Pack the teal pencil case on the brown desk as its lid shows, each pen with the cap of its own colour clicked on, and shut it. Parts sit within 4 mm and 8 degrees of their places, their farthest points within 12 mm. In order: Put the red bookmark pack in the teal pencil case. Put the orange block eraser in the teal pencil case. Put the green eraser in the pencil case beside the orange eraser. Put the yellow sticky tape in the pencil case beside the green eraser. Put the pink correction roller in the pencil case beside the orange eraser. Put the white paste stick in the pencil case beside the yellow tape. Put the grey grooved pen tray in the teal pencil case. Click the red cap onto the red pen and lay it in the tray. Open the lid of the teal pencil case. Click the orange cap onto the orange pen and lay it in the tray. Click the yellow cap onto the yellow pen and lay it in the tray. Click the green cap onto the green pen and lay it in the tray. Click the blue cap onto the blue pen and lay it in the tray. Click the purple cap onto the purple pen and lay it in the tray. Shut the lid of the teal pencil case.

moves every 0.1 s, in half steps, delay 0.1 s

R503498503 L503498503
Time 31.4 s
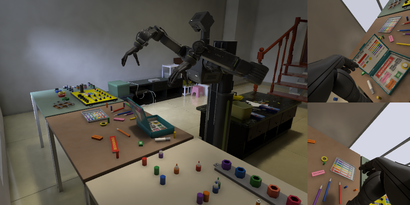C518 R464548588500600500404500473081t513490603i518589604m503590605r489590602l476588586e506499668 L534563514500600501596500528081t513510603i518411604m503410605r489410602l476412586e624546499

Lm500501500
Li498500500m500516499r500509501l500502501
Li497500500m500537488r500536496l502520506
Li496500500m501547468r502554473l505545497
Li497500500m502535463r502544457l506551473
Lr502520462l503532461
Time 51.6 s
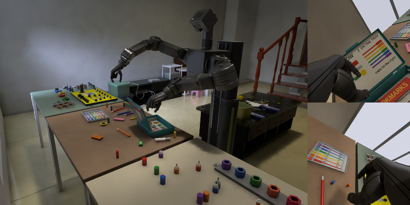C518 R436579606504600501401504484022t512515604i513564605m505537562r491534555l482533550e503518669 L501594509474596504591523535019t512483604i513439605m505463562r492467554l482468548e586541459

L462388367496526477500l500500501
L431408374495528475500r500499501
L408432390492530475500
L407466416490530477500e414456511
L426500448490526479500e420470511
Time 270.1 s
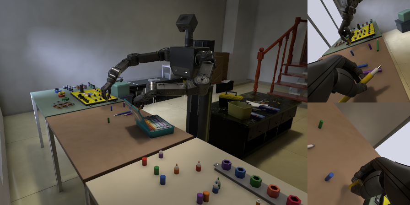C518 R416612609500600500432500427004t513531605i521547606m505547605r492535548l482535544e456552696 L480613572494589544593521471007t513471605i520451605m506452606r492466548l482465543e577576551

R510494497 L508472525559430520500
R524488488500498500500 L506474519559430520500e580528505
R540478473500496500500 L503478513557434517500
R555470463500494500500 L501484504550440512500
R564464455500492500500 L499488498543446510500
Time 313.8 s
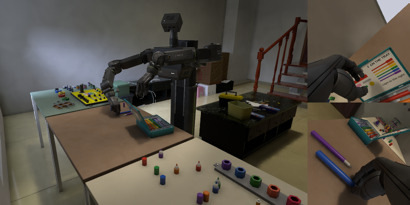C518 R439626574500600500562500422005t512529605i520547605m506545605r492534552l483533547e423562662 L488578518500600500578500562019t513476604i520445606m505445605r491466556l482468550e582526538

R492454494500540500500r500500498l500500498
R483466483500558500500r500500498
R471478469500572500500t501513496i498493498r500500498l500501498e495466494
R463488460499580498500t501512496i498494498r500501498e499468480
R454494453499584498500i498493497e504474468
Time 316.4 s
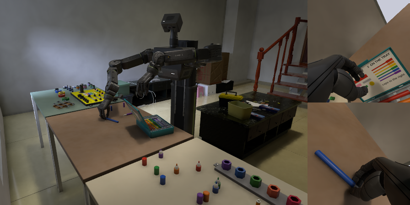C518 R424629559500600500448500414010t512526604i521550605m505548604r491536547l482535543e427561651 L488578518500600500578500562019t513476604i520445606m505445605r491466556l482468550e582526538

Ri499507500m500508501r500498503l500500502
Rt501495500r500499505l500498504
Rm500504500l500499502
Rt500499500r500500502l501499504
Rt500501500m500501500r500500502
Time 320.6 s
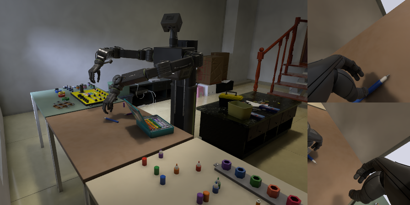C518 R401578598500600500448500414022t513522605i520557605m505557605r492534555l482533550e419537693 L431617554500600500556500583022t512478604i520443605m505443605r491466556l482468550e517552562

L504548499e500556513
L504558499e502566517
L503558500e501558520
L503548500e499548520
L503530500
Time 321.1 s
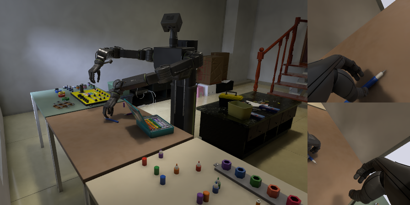C518 R401578598500600500448500414022t513522605i520557605m505557605r492534555l482533550e419537693 L431626554501600501556499583022t512478604i520443605m505443605r491466556l482468550e517562565

hold
hold
hold
Lt500498500i500501500m500503500
Lt500495500i500504500m500505500
Lm500505500
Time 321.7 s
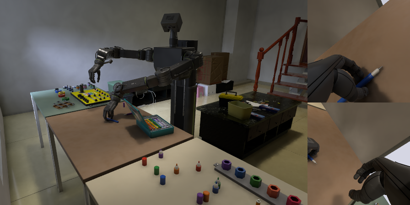C518 R401578598500600500448500414022t513522605i520557605m505557605r492534555l482533550e419537693 L431629554500600500556500583020t513477604i520444605m505445605r491466556l482468550e517564565

Lt500496500i500504500m500505500
Lt500496500i500504500m500505500
Li500504500m500505500
Lt500496500i500504500m500505500
Lt500501500i500504500m500500499
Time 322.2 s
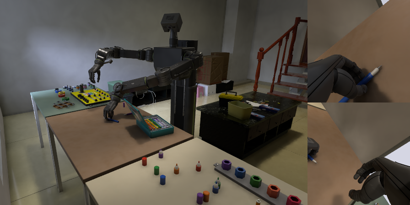C518 R401578598500600500448500414022t513522605i520557605m505557605r492534555l482533550e419537693 L431629554500600500556500583010t513473605i520450605m506452606r491466556l482468550e517564565

Lm500499499
L504500502t500493498i499501499m500504498r500500499
Lt501486496i499503498m499507498r500500497l500499498
Lt502482494i498505498m499508497l501500498
R506500500500502500500 L503496500t502484495i499506498m499508497l501499498
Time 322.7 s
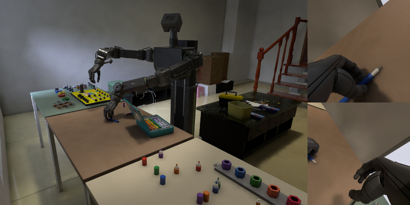C518 R401578598500600500448500414022t513522605i520557605m505557605r492534555l482533550e419537693 L431629554500600500556500583007t513472604i520451605m505452605r491466554l482467549e517564565

R511512501500504500500 L502482499r500500498l501499498
R524530500500506500500 L502462499r500500498
R542558503500510500500 L508440503498502501500t501486495m500508496r500500498l500500498
R561584503500516500500 L522428510498506501500
R576608503500520500500 L559434523500510500500r500500498l500500498
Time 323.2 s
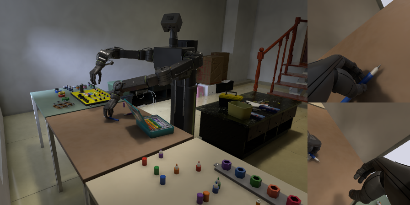C518 R405583598500600500445500416022t513522605i520557605m505557605r492534555l482533550e419540693 L431624554500600500556500583007t513471604i520451605m506453606r491466551l482466546e519560562

R586622502500524500500 L598444534500512500500e576452419
R588624504500522500500 L638462532500514500500e593436409
R580614505500522500500 L664472522500514500500m499509496r500499498l500499499e612434409
R566590504500516500500 L676482499502514499500
R548564504500512500500 L679488475503514497500
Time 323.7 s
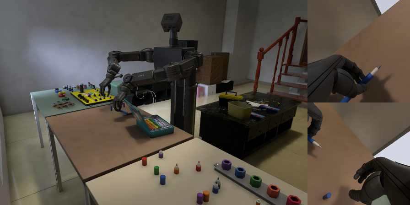C518 R420606599500600500433500426022t513522605i520557605m505557605r492534555l482533550e419549688 L452614559499600499563502578007t513471604i520451605m506453606r492466549l482466544e537550545

R530538501 L670492443503514497500e662474437
R517518501500504500500 L659494418503512497500
L642496396500512497500r500499499l500500499
L628498379500512497500e664480482
R501500502 L614500365500512497500e649480496
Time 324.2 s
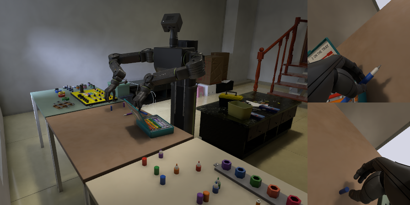C518 R425613599500600500430500428022t513522605i520557605m505557605r492534555l482533550e419551687 L482613546499600500569501572007t513471604i520451605m506453606r492465548l482465543e570546536

L603498356502510499500e629480505
L595498350502510499500e610484511
L589494349500510500500e590486512
L586494360497510500500e574490513
L580492378497510500500e559492513
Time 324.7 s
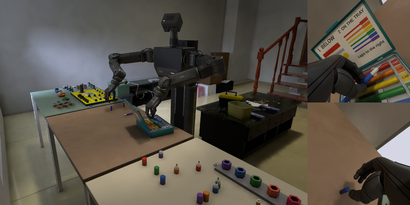C518 R425613599500600500430500429022t513522605i520557605m505557605r492534555l482533550e419551687 L502613518500600501575499566007t513471604i520451605m506453606r492465547l481465543e592542538

Re499498498 L571492407e544494512
L557492438498506501500m498510495r500499500e536494511
L537494466
L519496486
hold
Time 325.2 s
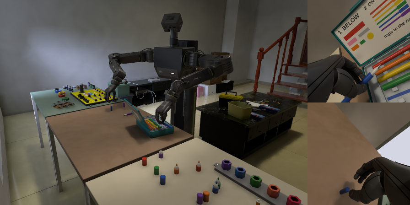C518 R425613599500600500430500428022t513522605i520557605m505557605r492534555l482533550e419551686 L513612502499600500578500563007t513472604i520451605m504453605r492464547l481465543e599542540

L503498500
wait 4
R500498503 L498498504
R498500504 Lt500486495
hold
L500498506
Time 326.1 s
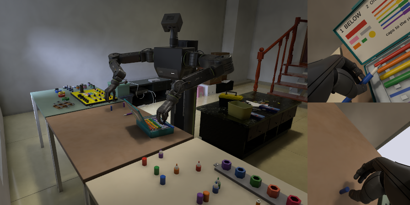C518 R425613599500600500430500429022t513522605i520557605m505557605r492534555l482533550e419551687 L514612502499600500578501563007t513472604i520451605m504453605r492464547l481465543e599542540

hold
hold
hold
R501500502500508500500
R501504502500518500500
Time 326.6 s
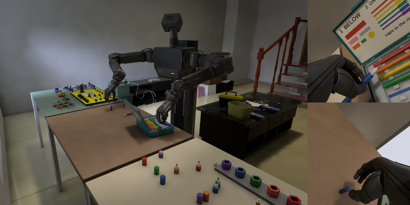C518 R425613599500600500430500429022t513522605i520557605m505557605r492534555l482533550e419551687 L514612503499600500578501563007t513472604i520452605m504454605r492464547l481465543e599542540

R501510502499532498500
R501520502498542501500
R501540502498540501500 Lt499486495i499505498
R501558502498530501500
R501562502500516500500
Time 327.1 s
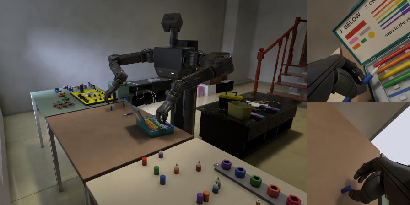C518 R425618599500600500415500447022t513522605i520557605m505557605r492534555l482533550e419555681 L514612503499600500578501563007t512472604i520452605m504454605r492464547l481465543e599542540

R500552503
R501532502
R500516503
hold
hold
